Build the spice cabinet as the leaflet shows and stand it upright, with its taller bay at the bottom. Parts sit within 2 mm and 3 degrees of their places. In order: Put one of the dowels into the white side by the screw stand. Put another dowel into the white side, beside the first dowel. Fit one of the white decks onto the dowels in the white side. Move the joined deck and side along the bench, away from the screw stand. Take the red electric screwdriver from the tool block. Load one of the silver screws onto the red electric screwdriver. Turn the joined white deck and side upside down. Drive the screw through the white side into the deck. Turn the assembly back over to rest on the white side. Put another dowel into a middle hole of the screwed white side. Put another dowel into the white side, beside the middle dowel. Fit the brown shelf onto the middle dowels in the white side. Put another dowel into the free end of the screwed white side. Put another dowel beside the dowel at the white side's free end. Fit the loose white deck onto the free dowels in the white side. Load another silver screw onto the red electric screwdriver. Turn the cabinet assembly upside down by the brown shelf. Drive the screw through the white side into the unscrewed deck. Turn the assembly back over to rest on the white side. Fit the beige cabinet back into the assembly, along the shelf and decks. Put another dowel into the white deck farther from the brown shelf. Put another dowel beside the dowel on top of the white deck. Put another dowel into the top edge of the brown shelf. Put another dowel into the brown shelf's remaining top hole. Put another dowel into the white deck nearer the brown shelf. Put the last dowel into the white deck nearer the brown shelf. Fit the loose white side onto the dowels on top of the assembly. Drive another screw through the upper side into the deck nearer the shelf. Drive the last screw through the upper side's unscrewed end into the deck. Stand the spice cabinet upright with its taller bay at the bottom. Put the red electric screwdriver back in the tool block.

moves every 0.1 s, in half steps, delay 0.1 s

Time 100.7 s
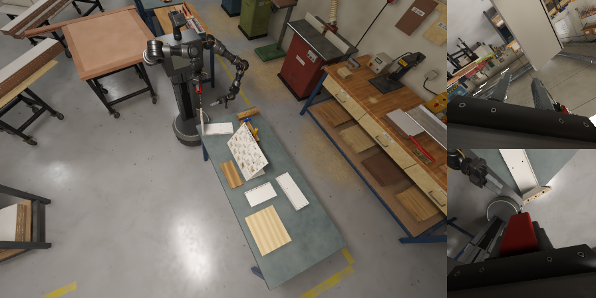C561 R459769534500600500483500401042e396688531 L478839551417497444542431442041e550802644

L459522482514456545500
L460524483514456542500
L463526483517454542500
L465526484519452539500e411578534
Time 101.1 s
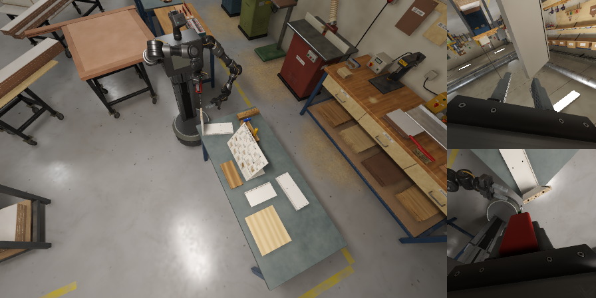C561 R459769534500600500483500401042e396688531 L470844547444482419579457456041e535819652

L465528484519452536500
L465530487520452534500
L465532487523450534500
L467532488525450530500
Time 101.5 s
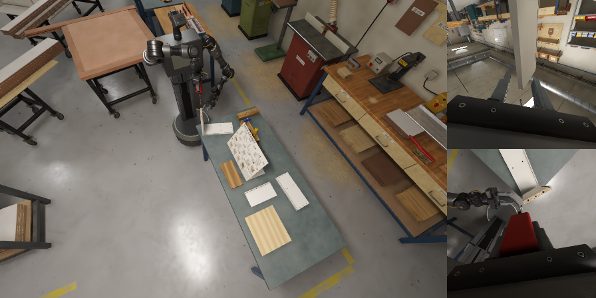C561 R459769534500600500483500401042e396688531 L464850545478486404596481481041e515833658

L468530489524452528500
L471528492521456525500
L476524495518464520500
L482518497514476515500
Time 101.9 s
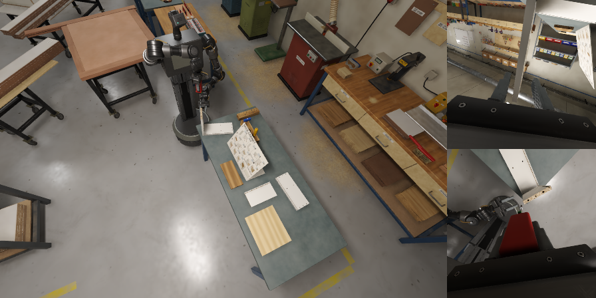C561 R459769534500600500483500401042e396688531 L459855543504497400600496504041e492841661

L492510497509486509500
hold
L500500500
hold
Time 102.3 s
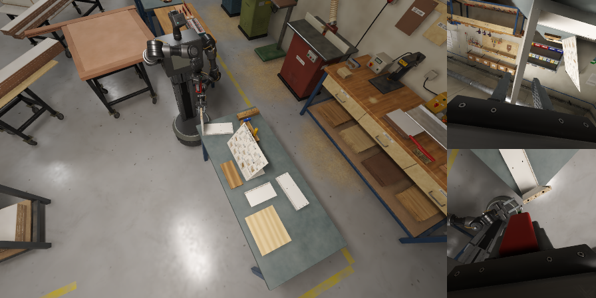C561 R459769534500600500483500401042e396688531 L458857543510501401599500510041e486842661

hold
L501498478
L503498455497500500500
L506496438e497502443
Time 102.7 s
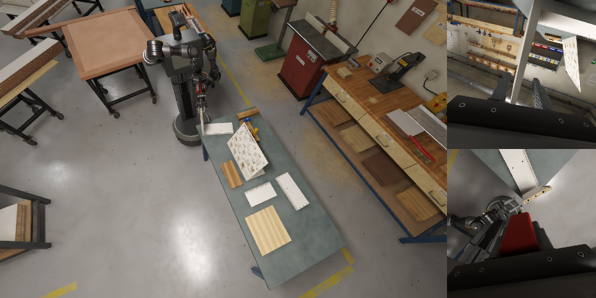C561 R459769534500600500483500401042e396688531 L458856539510500400600500510041e486843658

L504498436500500500493
L505498435
L504498436500500500489
L506500445
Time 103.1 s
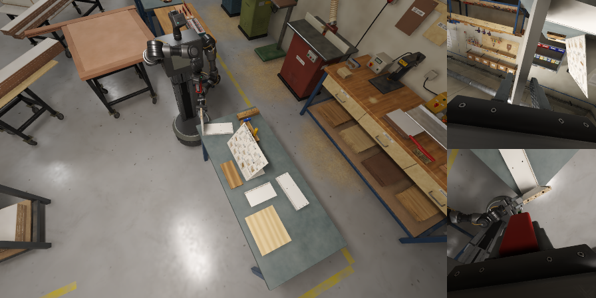C561 R459769534500600500483500401042e396688531 L459856524510499401599500510030e485842646

L503500455
L504500474
hold
hold
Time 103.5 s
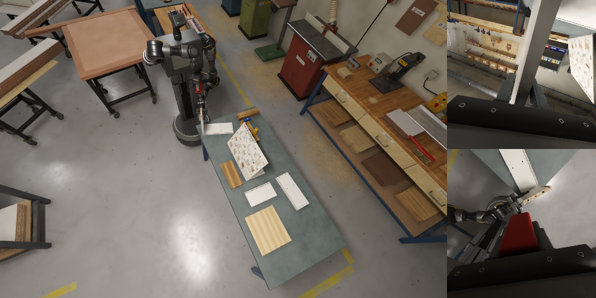C561 R459769534500600500483500401042e396688531 L460856520510499401599500510030e483842641

hold
hold
hold
L498500499500500500494
L499500494
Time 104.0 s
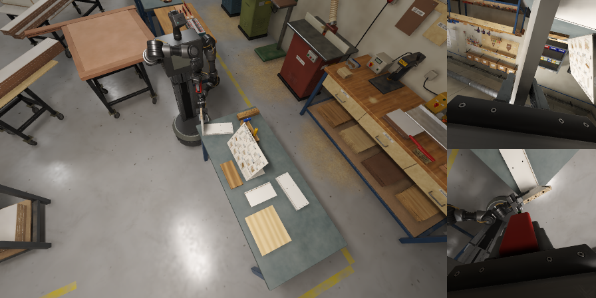C561 R459769534500600500483500401042e396688531 L460856520510500400600500510029e484842641

L501500491
L501500488
L501500488
L500500490
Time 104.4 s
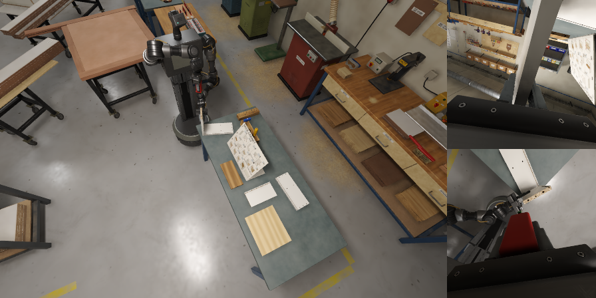C561 R459769534500600500483500401042e396688531 L460856518510499401600500510024e483842639

L500500493
hold
hold
L500500503501500498476
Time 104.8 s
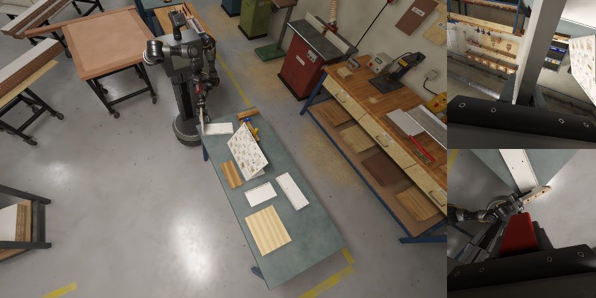C561 R459769534500600500483500401042e396688531 L460856517510499400600500510024e483842638

hold
hold
hold
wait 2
R482492474498500499500
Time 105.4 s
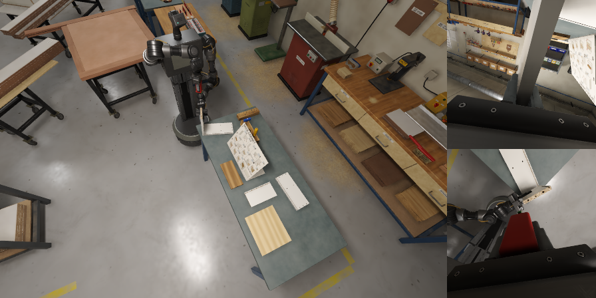C561 R459769534500600500483500401042e396688531 L460857517510500400600500510016e483842639

R464486444497500498500
R448482422496502499500 L498498499500500500500
R442482416496502499500
R440482416496502499500
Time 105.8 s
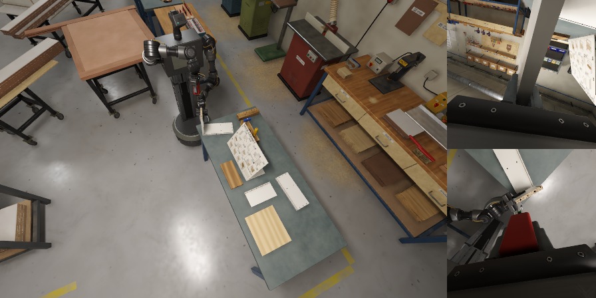C561 R450766521501600498482498402042e387687527 L460857517510500401599500510016e483842639

R437482420496500499500
R432484423496500499500
R427486427496500499500
R423488429
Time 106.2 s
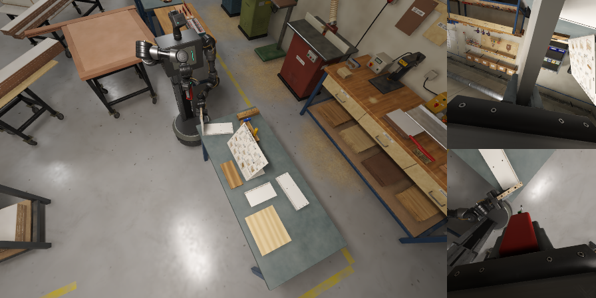C561 R439764507501600496482496402042e375686523 L460857517510500401599500510016e483842639

R421490432e440496491
R418494436e440496494
R415496440499502502500
R413498446
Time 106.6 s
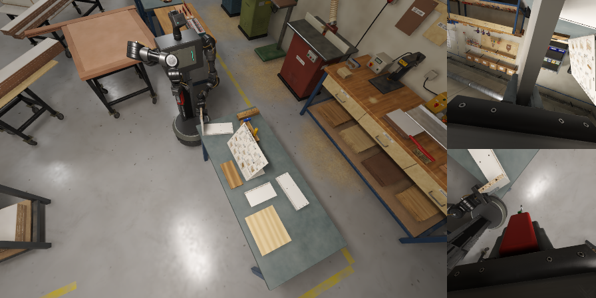C561 R423763493502600495482495402042e363686522 L460857517510500401599500510016e483842639

R410500450499500502500
R407504455
R405506458502500501500
R404508462504500501500
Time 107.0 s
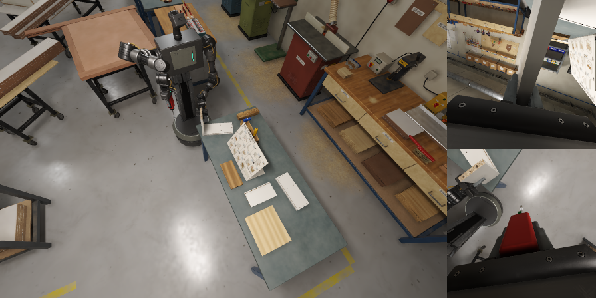C561 R403764482501600495482495402042e350688520 L460857517510500401599500510016e483842639

R403512467
R403516474504498501500
R406516479504498501500e445512504
R420514484504498501500e459508505
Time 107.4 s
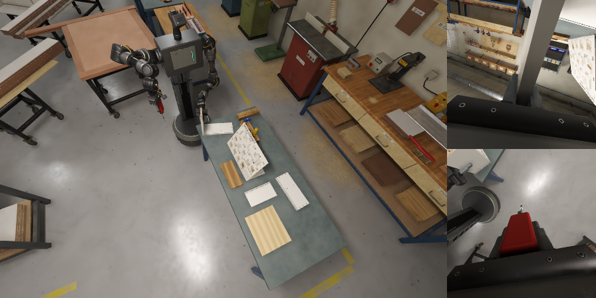C561 R386767477501600498483498402042e338691520 L460857517510500401599500510016e483842639

R441510489
R469504495502500501500
hold
hold
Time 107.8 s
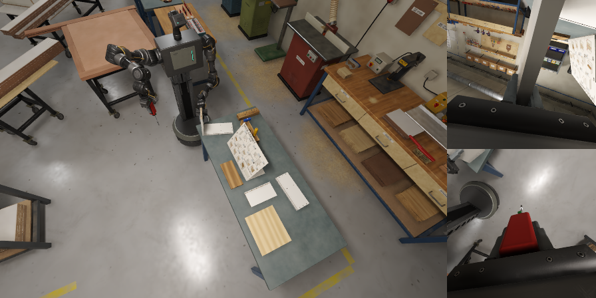C561 R376769474500600500483500401042e333692520 L460857517510500401599500510016e483842639

hold
hold
hold
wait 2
R500496503
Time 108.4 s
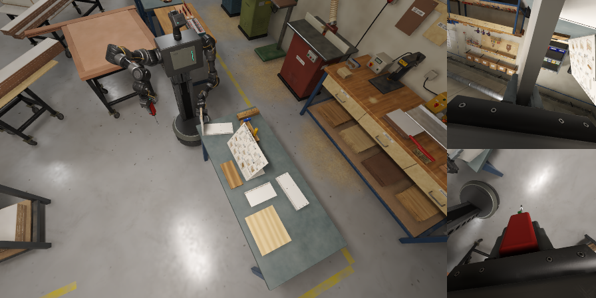C561 R376769475500600500483500401042e334692520 L460857517510500401599500510016e483842639

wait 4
L500482503501502496500
L500468503501502488500
L502464501500500473500
L502474501500500456500e523492485
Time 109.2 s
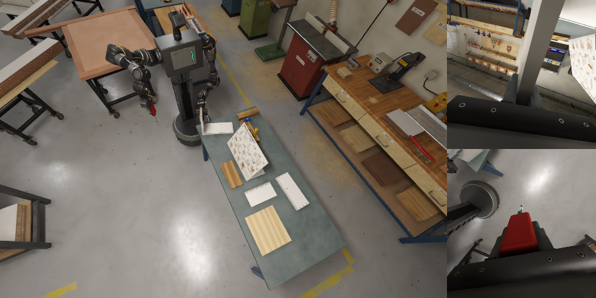C561 R376769474500600500483500401042e334692520 L460853517510502400599496509016e485842639

L502486501503502445500
L500494500504502444500
L499504502504502444500
L499508502502500442500
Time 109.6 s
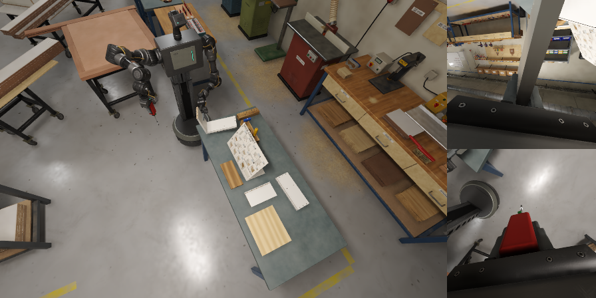C561 R376769474500600500483500401042e333692520 L460852517510501400592463508016e489840636

L500510503502500442500
L499506502504502444500
L499504502505502442500
L500500500504502441500
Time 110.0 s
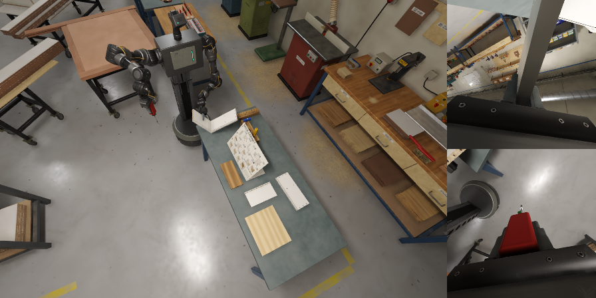C561 R376769474500600500483500401042e334692520 L460854517509501400572431506016e491839634

L500498500504500441500
L502496501502500442500e514492481
L499498502504500441500
L499496502505502442500
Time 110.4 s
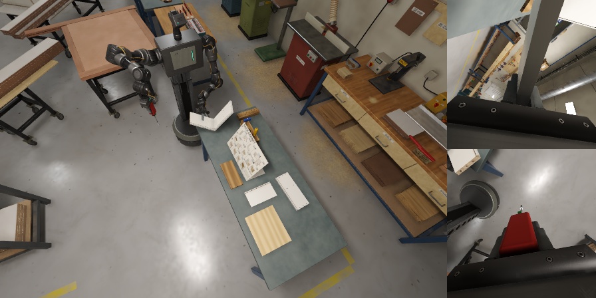C561 R376769474500600500483500401042e334692520 L460855517510500400541409504016e493838631

L499496502505502442500
L500496503504500444500
L500496503501500444500
L499496502503500445500
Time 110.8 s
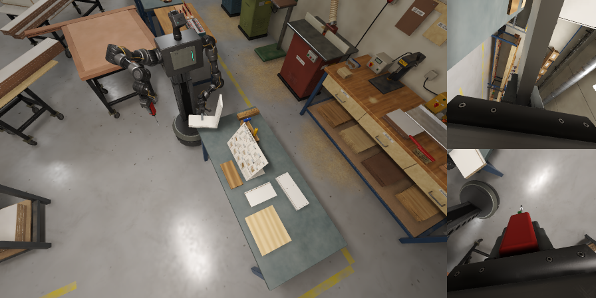C561 R376769474500600500483500401042e333692520 L460855517509500400500400500016e495837628

L500496500504500444500
L500496500504500444500e510490480
L499496502503500445500
L500496503503500445500
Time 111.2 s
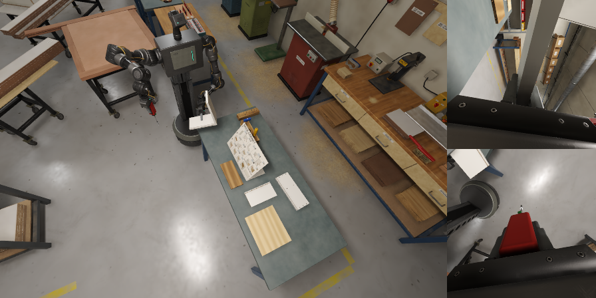C561 R376769474500600500483500401042e333692520 L460855517509500400463407496016e497835625

L499496502503500448500
L500496503503500448500
L499494502503500448500
L502494501503498448500
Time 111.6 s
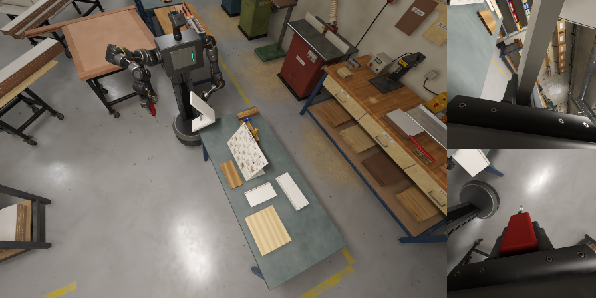C561 R376769474500600500483500401042e333692520 L460855517509501400435424494016e498834623

L502496501502498450500e506492482
L499496502502500450500
L499494502502500450500
L499496502504500451500
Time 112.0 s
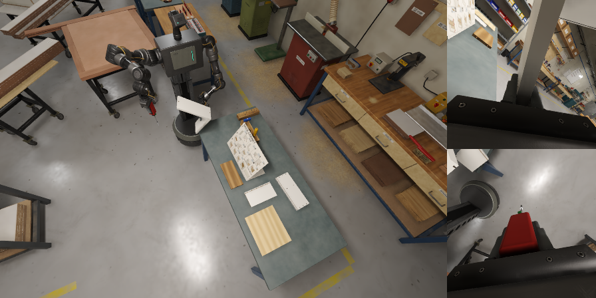C561 R376769474500600500483500401042e333692520 L460855517510501400412454491016e499833620

L500496503501500451500
L502496501501500454500
L500494503501500461500
L499494502501500471500
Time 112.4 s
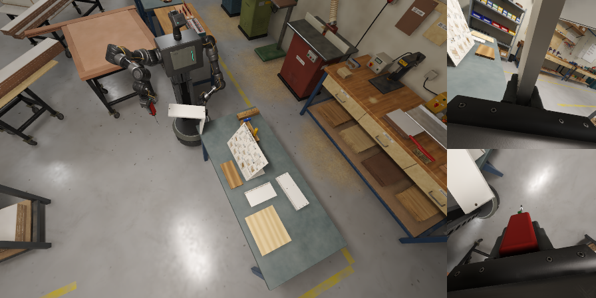C561 R376769474500600500483500401042e334692520 L460855517510501400401492490016e500831618

hold
hold
hold
L500496503498500503500
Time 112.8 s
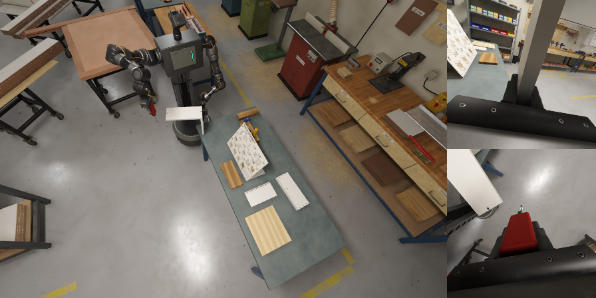C561 R376769474500600500483500401042e334692520 L460855517509500400400500491016e500831617

hold
hold
hold
L499496502
L499500502
